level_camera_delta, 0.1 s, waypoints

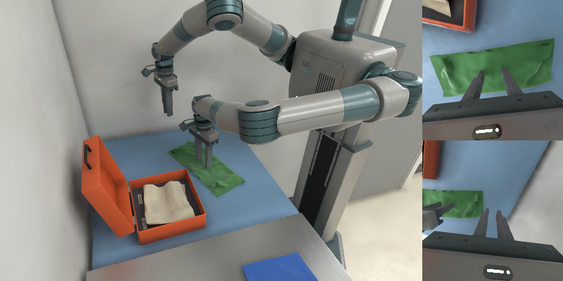R -174 581 1053, 0 100 0, -54 0 84, 22. L -19 723 894, 0 100 0, -64 0 77, 49. Base. Camera 749, 1 57 82, 100 -2 0

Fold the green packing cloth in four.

R500500501500499500500 L500511499499501501500 B500501500
